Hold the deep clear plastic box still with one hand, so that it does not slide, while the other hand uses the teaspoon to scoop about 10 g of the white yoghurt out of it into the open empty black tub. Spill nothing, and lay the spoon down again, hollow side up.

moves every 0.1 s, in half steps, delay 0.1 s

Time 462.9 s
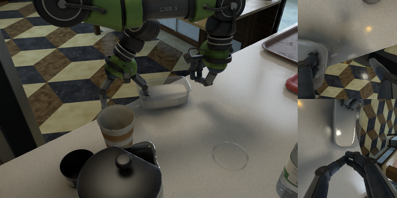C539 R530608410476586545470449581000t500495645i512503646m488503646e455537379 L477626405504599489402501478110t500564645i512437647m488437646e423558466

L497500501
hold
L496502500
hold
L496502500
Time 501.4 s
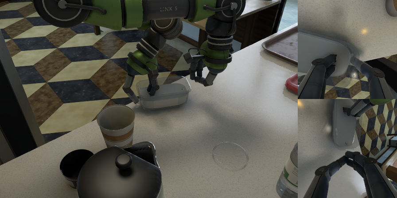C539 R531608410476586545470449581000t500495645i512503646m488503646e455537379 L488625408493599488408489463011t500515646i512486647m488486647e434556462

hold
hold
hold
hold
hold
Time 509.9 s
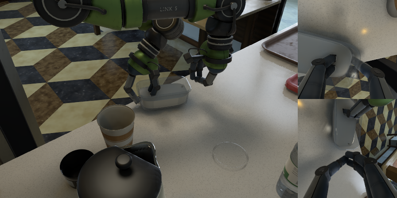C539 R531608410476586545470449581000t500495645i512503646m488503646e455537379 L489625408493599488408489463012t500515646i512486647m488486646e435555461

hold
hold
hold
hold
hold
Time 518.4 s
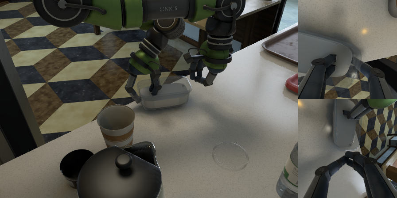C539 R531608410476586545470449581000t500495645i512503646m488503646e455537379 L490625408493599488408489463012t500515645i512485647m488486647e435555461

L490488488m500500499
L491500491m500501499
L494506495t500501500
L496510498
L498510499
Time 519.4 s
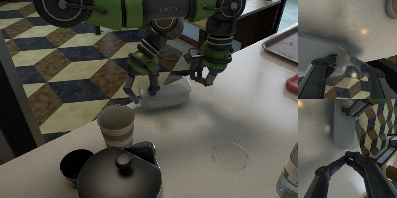C539 R531608410476586545470449581000t500495645i512503646m488503646e455537379 L489625407493599488408489463012t500515645i512486647m488486646e434555461

hold
hold
hold
hold
hold
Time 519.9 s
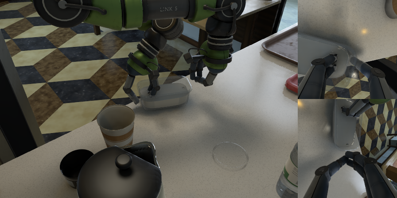C539 R531608410476586545470449581000t500495645i512503646m488503646e455537379 L489625407493599488408489463012t500515645i512486647m488486647e434555461

Lm500499500
hold
hold
hold
hold
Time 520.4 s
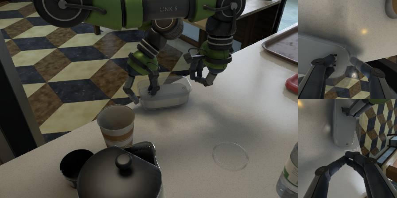C539 R531608410476586545470449581000t500495645i512503646m488503646e455537379 L489625407493599488408489463012t500515645i512486647m488486646e434555461

L498502499
hold
L498500499
Lm500499501
hold
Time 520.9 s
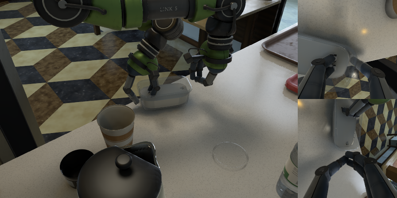C539 R531608410476586545470449581000t500495645i512503646m488503646e455537379 L489625407493599488408489463012t500515645i512486647m488486646e435555461

hold
hold
hold
hold
hold
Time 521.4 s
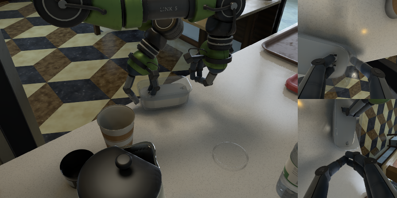C539 R531608410476586545470449581000t500495645i512503646m488503646e455537379 L489625407493599488408489463012t500515645i512486647m488486647e434555461

hold
hold
hold
hold
Lm500499501
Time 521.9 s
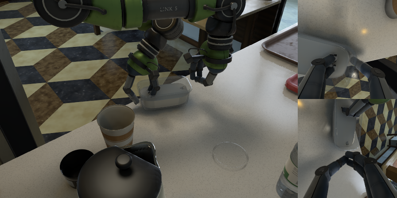C539 R531608410476586545470449581000t500495645i512503646m488503646e455537379 L489625407493599488408489463012t500515645i512486647m488486647e434555461

hold
hold
hold
hold
hold
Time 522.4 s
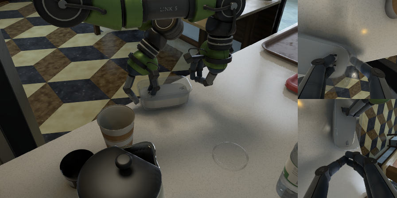C539 R531608410476586545470449581000t500495645i512503646m488503646e455537379 L489625407493599488408489463012t500515645i512486647m488486647e435555461

hold
hold
hold
hold
hold
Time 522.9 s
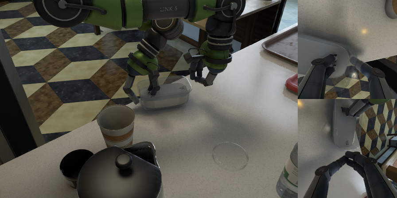C539 R531608410476586545470449581000t500495645i512503646m488503646e455537379 L489625407493599488408489463012t500515645i512486647m488486647e435555461

hold
hold
hold
hold
hold
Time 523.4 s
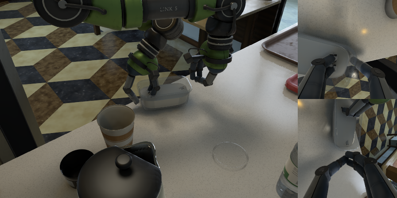C539 R531608410476586545470449581000t500495645i512503646m488503646e455537379 L489625407493599488408489463012t500515645i512486647m488486647e435555461

hold
hold
hold
hold
hold
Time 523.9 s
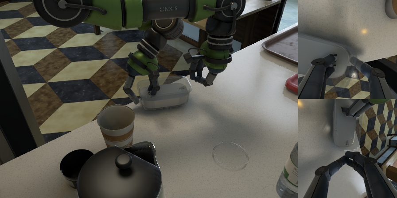C539 R531608410476586545470449581000t500495645i512503646m488503646e455537379 L489625407493599488408489463012t500515645i512486647m488486647e435555461

hold
hold
hold
hold
hold
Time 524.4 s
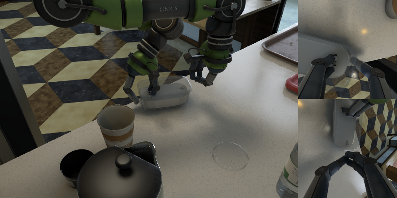C539 R531608410476586545470449581000t500495645i512503646m488503646e455537379 L489625407493599488408489463012t500515645i512486647m488486647e435555461

hold
Lt500502500i500498500m500496500
hold
Lt500503500i500497500m500494500
Lt500503500i500497500m500493501
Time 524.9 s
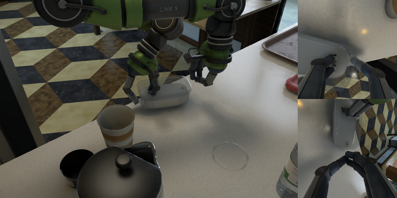C539 R531608410476586545470449581000t500495645i512503646m488503646e455537379 L489625407493599488408489463014t500516645i512485647m488486646e434555461

Lm500493501
Lm500493501
L497502501
hold
Lm500497501
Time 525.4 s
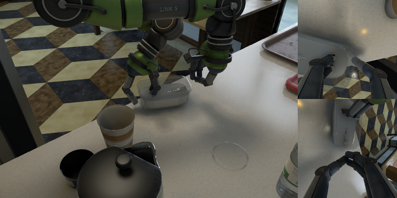C539 R531608410476586545470449581000t500495645i512503646m488503646e455537379 L489625407493599488408489463021t500519645i512482647m488480646e434555461

hold
L500500500
Lm500498502
hold
Lm500498502
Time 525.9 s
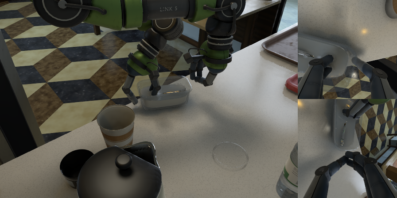C539 R531608410476586545470449581000t500495645i512503646m488503646e455537379 L489625407493599488408489463021t500519645i512482647m488480646e435555461

Lm500498502
hold
Lm500498501
hold
Lm500498501
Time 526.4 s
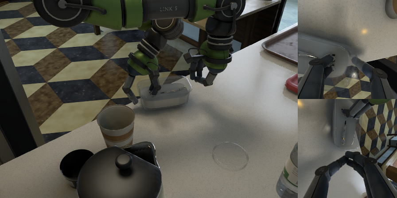C539 R531608410476586545470449581000t500495645i512503646m488503646e455537379 L489625407493599488408489463021t500519645i512482647m488481647e435555461

hold
hold
hold
hold
hold
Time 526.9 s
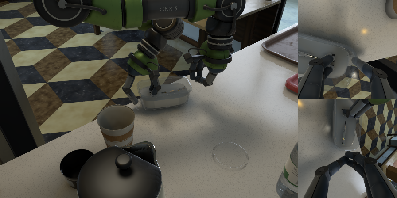C539 R531608410476586545470449581000t500495645i512503646m488503646e455537379 L489625407493599488408489463020t500519645i512482647m488481647e435555461

hold
Lm500498500
L496500500
hold
hold
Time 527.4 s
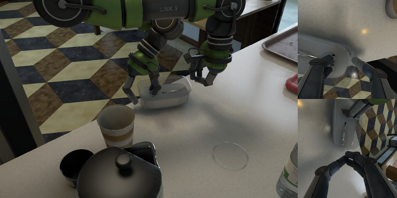C539 R531608410476586545470449581000t500495645i512503646m488503646e455537379 L489625407493599488408489463021t500519645i512482647m488481647e435555461

L498502499
Lm500500501
L498500499
Lm500500501
hold
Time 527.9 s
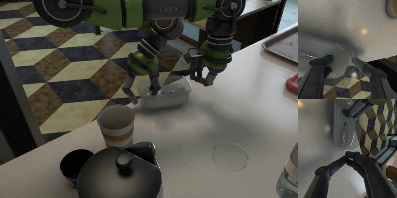C539 R531608410476586545470449581000t500495645i512503646m488503646e455537379 L489625407493599488408489463021t500519645i512482647m488481647e435555461

L497502501
hold
hold
hold
hold
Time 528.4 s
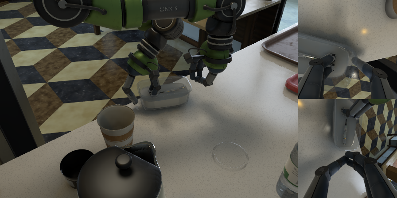C539 R531608410476586545470449581000t500495645i512503646m488503646e455537379 L489625407493599488408489463020t500519645i512482647m488481647e434555461

hold
hold
hold
Lm500499500
hold
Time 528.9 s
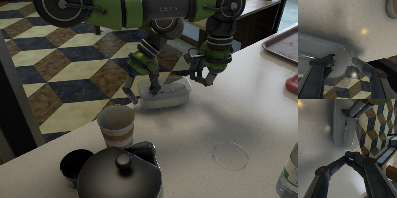C539 R531608410476586545470449581000t500495645i512503646m488503646e455537379 L489625407493599488408489463020t500519645i512482647m488481647e434555461

hold
Lm500499500
Lm500499500
Lm500500501
Lm500500501
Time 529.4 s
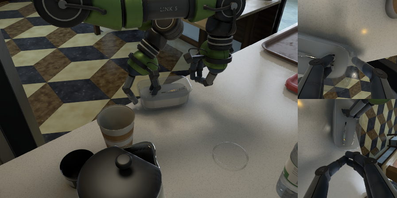C539 R531608410476586545470449581000t500495645i512503646m488503646e455537379 L489625407493599488408489463021t500519645i512482647m488481646e434555461

hold
hold
hold
hold
hold
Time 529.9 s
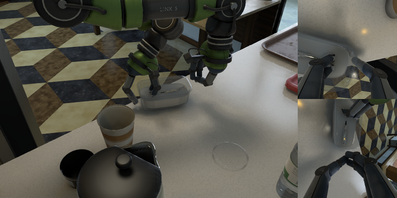C539 R531608410476586545470449581000t500495645i512503646m488503646e455537379 L489625407493599488408489463020t500519645i512482647m488481647e434555461

hold
hold
hold
hold
hold
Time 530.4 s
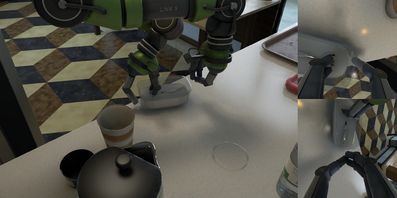C539 R531608410476586545470449581000t500495645i512503646m488503646e455537379 L489625407493599488408489463020t500519645i512482647m488482647e434555461

hold
Lm500500499
Lm500500499
Lm500499500
Lm500499501
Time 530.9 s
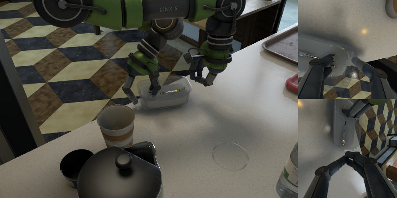C539 R531608410476586545470449581000t500495645i512503646m488503646e455537379 L489625407493599488408489463020t500519645i512482647m488482646e434555461

hold
hold
hold
L498502499
Lm500499501
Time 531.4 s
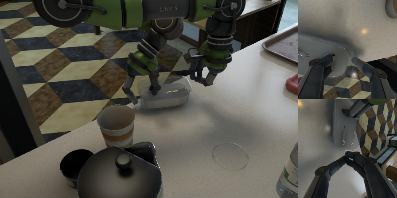C539 R531608410476586545470449581000t500495645i512503646m488503646e455537379 L489625407493599488408489463020t500519645i512482647m488482646e434555461

L498500499
hold
hold
Lm500498501
hold
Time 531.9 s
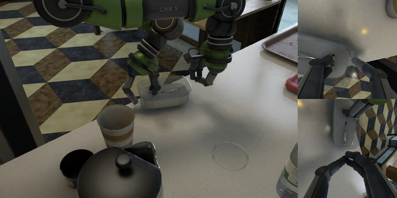C539 R531608410476586545470449581000t500495645i512503646m488503646e455537379 L489625407493599488408489463020t500519645i512482647m488482646e435555461

hold
hold
hold
Lm500497501
hold
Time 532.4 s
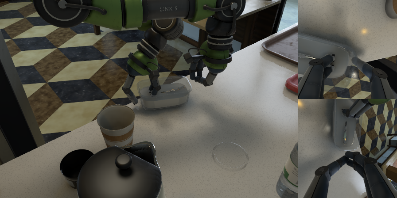C539 R531608410476586545470449581000t500495645i512503646m488503646e455537379 L489625407493599488408489463020t500519645i512482647m488482646e435555461

hold
L498502499
hold
L498500499
hold
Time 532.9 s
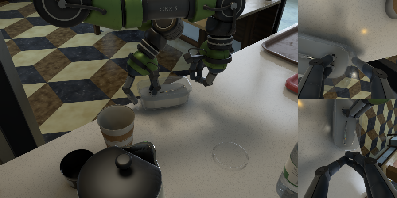C539 R531608410476586545470449581000t500495645i512503646m488503646e455537379 L489625407493599488408489463020t500519645i512482647m488482646e435555461

hold
hold
hold
Lm500497501
hold
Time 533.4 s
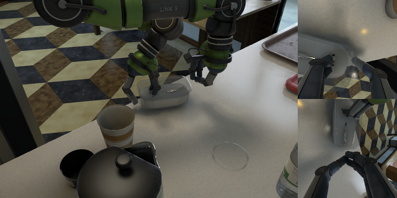C539 R531608410476586545470449581000t500495645i512503646m488503646e455537379 L489625407493599488408489463020t500519645i512482647m488482646e435555461

hold
hold
Lm500497502
hold
hold
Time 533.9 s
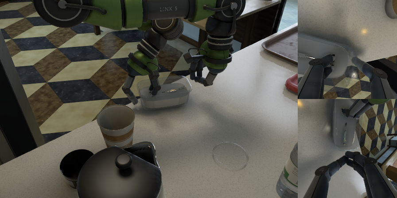C539 R531608410476586545470449581000t500495645i512503646m488503646e455537379 L489625407493599488408489463020t500519645i512482647m488482647e435555461

Lm500496501
hold
hold
hold
Lt500503500i500497500m500494501
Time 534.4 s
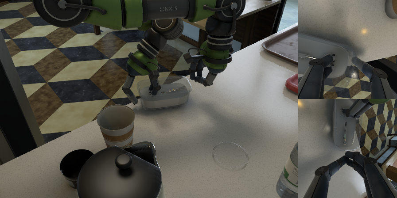C539 R531608410476586545470449581000t500495645i512503646m488503646e455537379 L489625407493599488408489463020t500519645i512482647m488482647e435555461

L496500498m500493501
L495500497501500498500t500504500i500496500m500491501
L493500496501498498500t500503500i500496500m500490501
L493500496t500504500i500496500m500490501
L493500496499498497500t500504500i500496500m500490500
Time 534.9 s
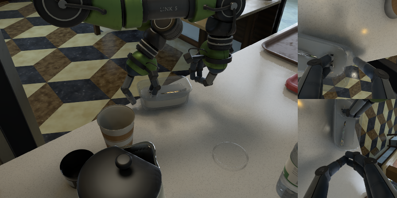C539 R531608410476586545470449581000t500495645i512503646m488503646e455537379 L488625406494599488408490463028t500523645i512478647m488477647e434555461

L493502496499498497500t500504500i500496500m500490500
L493502496501498498500t500504500i500496500m500491500
L493500496501498498500t500505500i500495500m500491500
L493500496501498498500m500491501
L493502496501498498500t500505500i500495500m500491501
